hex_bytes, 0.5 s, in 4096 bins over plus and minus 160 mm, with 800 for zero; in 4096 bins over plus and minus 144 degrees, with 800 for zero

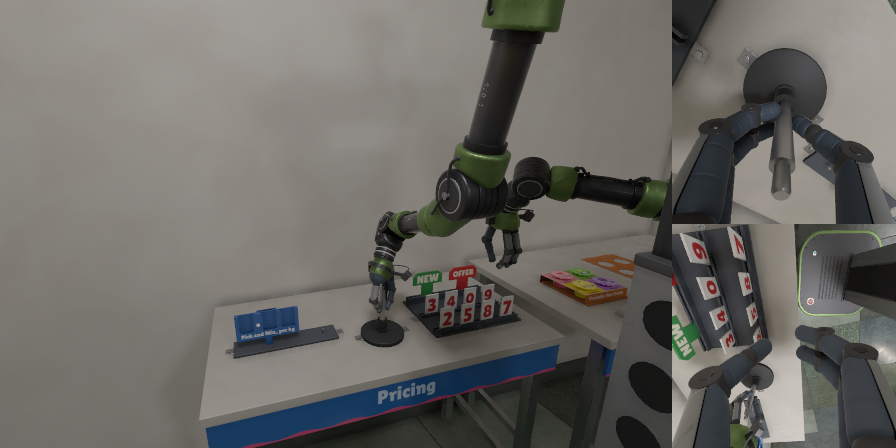R 418 344 825, 0 100 0, 26 0 -97, 23, tips 0 -21 145, 12 19 147, -12 19 147. L 120 503 880, 1 100 2, -60 2 -80, 11, tips 0 15 144, 12 -12 146, -12 -14 146. Base. Camera 1337, -1 27 96, 100 3 0

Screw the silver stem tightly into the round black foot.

7FC8027FF800800800D068008008008008008008008008008157F080180380047FF1E8007E57F8800800800800800800800800800
